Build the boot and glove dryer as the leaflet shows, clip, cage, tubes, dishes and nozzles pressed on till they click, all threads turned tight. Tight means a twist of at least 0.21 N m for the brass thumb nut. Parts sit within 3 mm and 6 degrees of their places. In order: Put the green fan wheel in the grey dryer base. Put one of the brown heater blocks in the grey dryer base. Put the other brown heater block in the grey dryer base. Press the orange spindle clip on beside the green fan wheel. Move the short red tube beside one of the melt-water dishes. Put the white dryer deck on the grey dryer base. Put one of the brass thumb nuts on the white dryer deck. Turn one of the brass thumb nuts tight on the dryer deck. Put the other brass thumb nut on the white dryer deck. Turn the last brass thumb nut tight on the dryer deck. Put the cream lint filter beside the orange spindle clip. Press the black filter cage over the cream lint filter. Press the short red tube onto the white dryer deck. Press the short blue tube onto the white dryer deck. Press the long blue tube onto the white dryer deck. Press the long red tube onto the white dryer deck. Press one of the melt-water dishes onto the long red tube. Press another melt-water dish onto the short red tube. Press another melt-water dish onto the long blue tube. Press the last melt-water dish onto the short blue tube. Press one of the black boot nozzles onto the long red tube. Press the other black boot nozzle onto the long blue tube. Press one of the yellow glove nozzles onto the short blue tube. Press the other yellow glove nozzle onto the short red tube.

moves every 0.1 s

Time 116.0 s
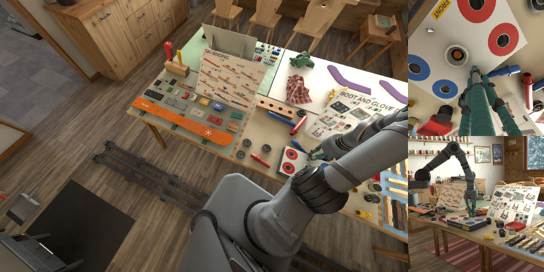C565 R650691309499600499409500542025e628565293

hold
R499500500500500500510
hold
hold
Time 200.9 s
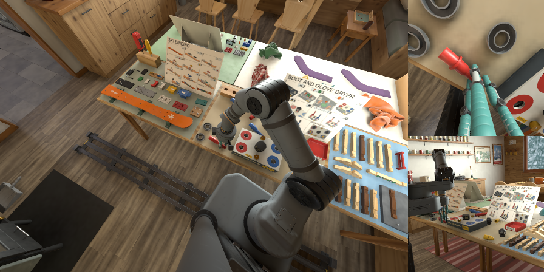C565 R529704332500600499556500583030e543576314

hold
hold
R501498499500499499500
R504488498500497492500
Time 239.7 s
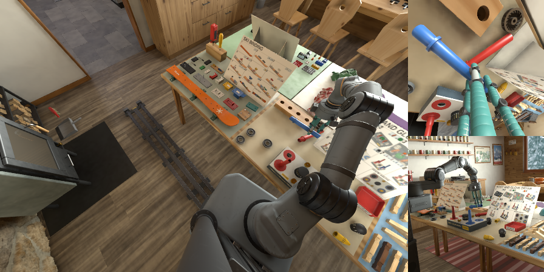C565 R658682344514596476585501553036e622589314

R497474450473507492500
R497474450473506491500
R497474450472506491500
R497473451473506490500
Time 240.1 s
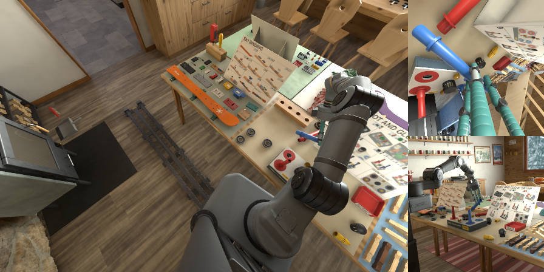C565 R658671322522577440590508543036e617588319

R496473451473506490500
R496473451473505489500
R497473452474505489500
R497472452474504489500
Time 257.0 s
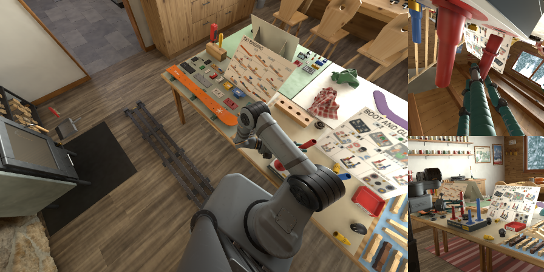C565 R622668311598494483514587548036e549613326

hold
R500502500500500499500
R500504500
R499507500
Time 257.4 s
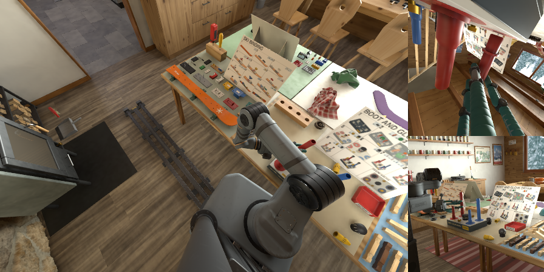C565 R622669311598493483515587548036e549615326

R500508500
R500505500
hold
hold
hold
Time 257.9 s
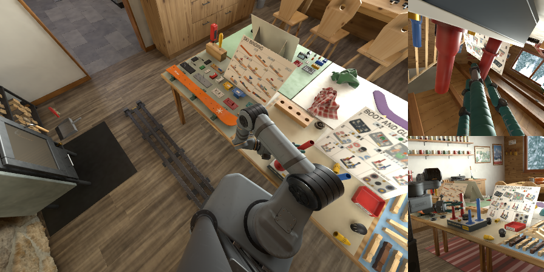C565 R622671311598493483515587548036e549617326

R500506500
R500511500
R500507500
R500502500
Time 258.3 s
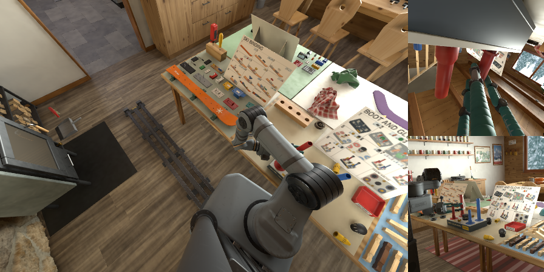C565 R622674311598492483515587548036e549621326

hold
hold
R500506500
R500511500
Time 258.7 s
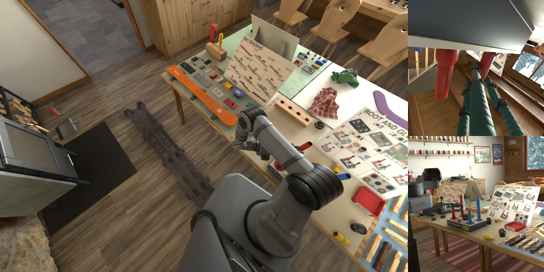C565 R622675311598493483515587548036e549621326

R500511501
R500509501
R500508501
hold
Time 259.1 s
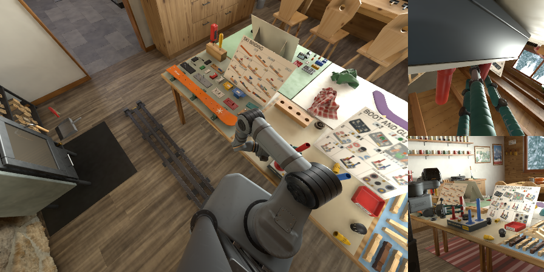C565 R622678311598491483516586549036e549625327

hold
R501502502
R501499502
R500498501
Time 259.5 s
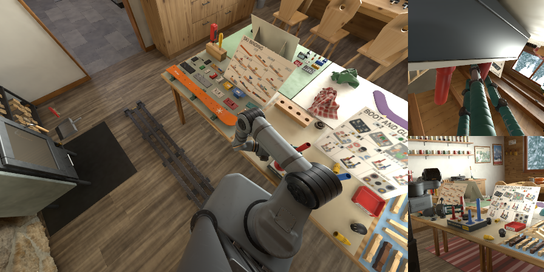C565 R622677311598492483515587548036e549624326

hold
hold
R499499501
R499500501500499500518
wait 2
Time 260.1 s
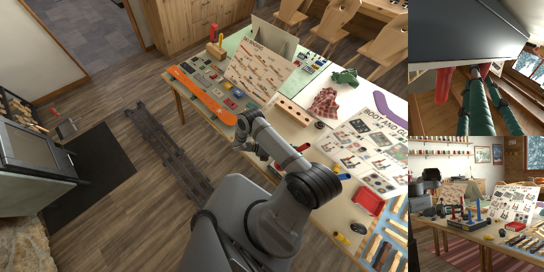C565 R622678311598492483515586548044e549624326

R500501501
hold
hold
R498500500
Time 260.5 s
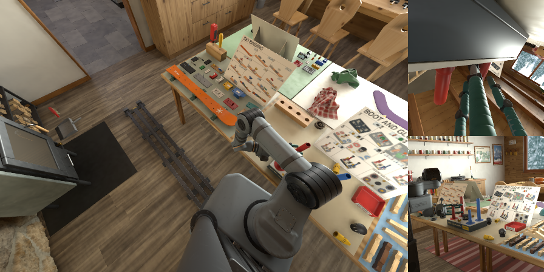C565 R622678311598492483515587548054e548624326

R488501502
R477500504e482499495
R471493505
R473483505
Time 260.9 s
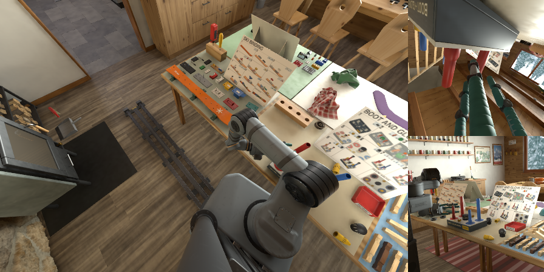C565 R612676313598492484515587548054e541623324

R484467503501501501500
R496456502502501502500
R505457505508501509500
R508465510515501516500
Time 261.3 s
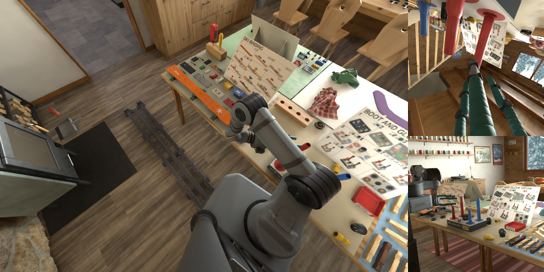C565 R611658315598506483505583556054e541600323

R510477513519502519500
R510486514520503520500e541440470
R510492515520505521500
R509495515520507522500
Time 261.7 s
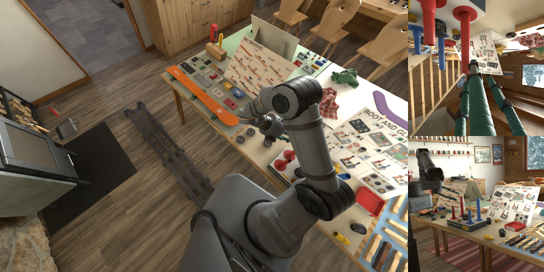C565 R615653322589542484485560578054e558571311

R509498515519508522500
R508499515518509522500
R508499514516510522500
R508499515516511523500
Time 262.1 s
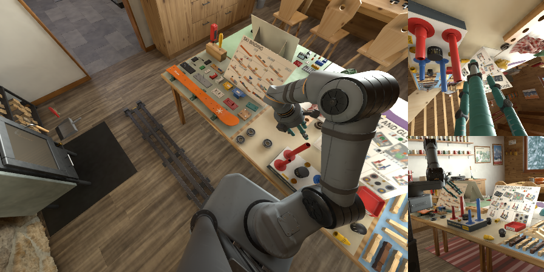C565 R618653328566574488482532593054e576557298

R508500515515512523500
R508501515514513524500
R508504515512514524500
R508508515511515524500
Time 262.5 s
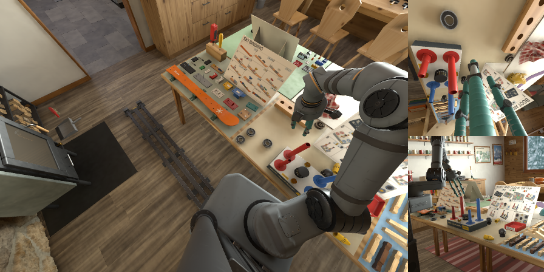C565 R621654335534594493496508600054e592552290

R507516515509515525500
R506526515508514524500
R505538511505511518500
R503545507503507511500
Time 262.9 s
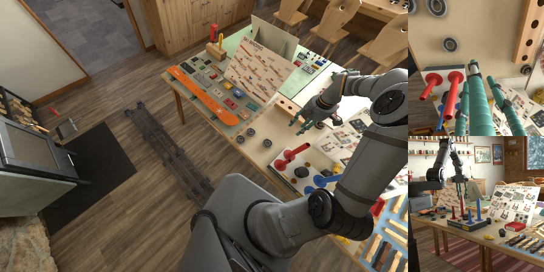C565 R623667341503600499515501599054e605559293

R500540503502503505500e513523509
R498529499
R498515498
hold
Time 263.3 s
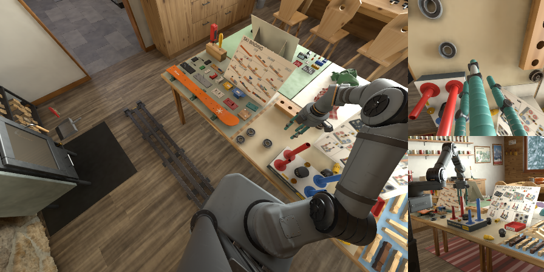C565 R624677341500600500516500599054e609566297

hold
hold
hold
B501504496
B502511488
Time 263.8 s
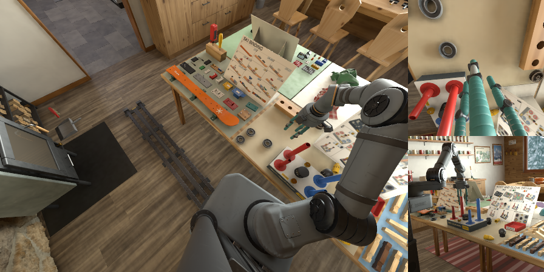C565 R623677341500600500516500599054e609566297

B504519480
B506526473
B507534466
B507541459
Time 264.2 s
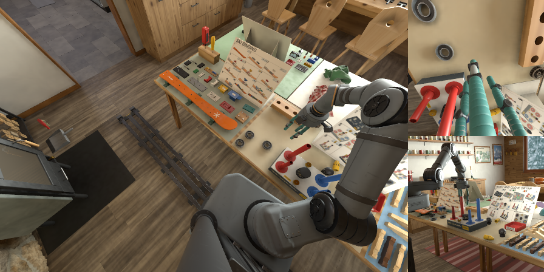C565 R623677341500600500516500599054e609566297

B507548453
B506554448
B504559443
B502563439
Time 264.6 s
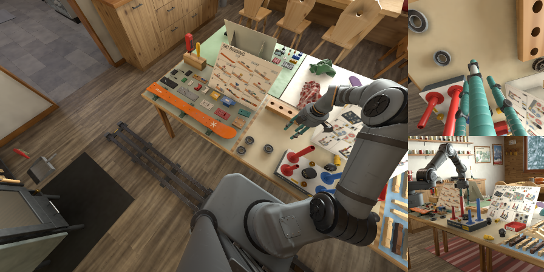C565 R623677341500600500516500599054e609566297

B499566437
B496568436
B492568435
B488567435
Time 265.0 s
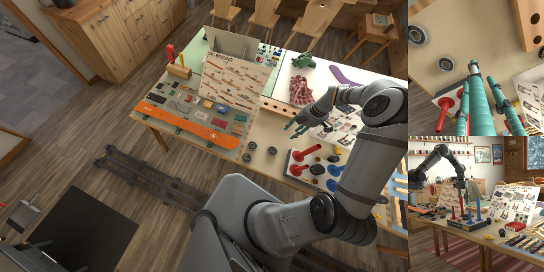C565 R623677341500600500516500599054e609566296

B486564437
B484561440
B482556443
B481551447
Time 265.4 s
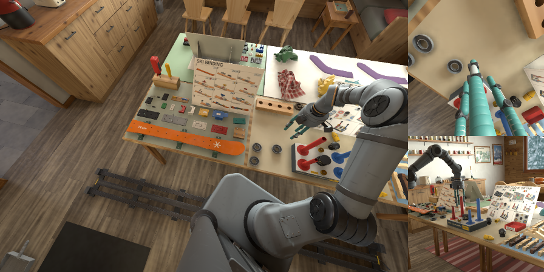C565 R623677341500600500516500599054e609566296

B481544452
B482537459
B484531465
B486524472
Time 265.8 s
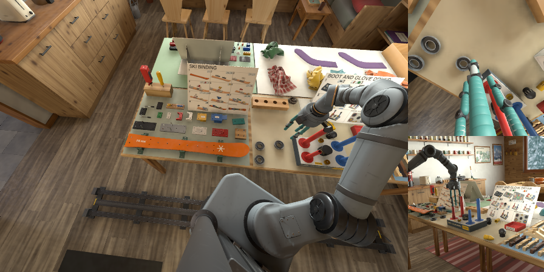C565 R624677341500600500516500599054e610566296

B489518479
B494511487
hold
hold
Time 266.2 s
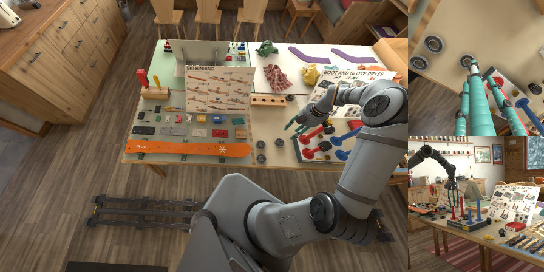C565 R624677341501600500516500599054e610566296

hold
hold
hold
hold
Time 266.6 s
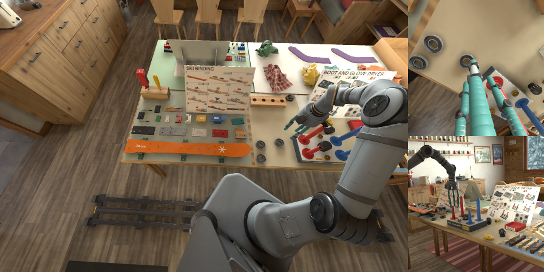C565 R624677341500600500516500599054e609566296

hold
R498508497500500500520
R495518494
R493526491
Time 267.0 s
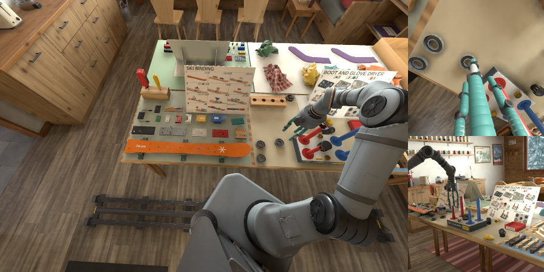C565 R622681340501600500516500599062e609567297

R492529490501500500500
R493525491
R495517494
R497508497
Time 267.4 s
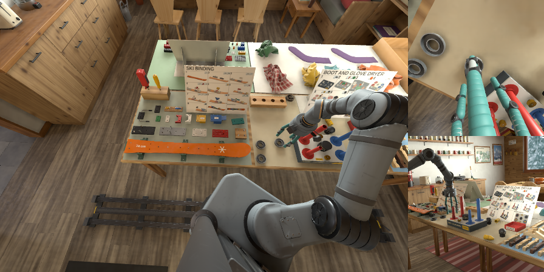C565 R620692336501600501516499599074e609572299

hold
hold
hold
R500511501499500501500
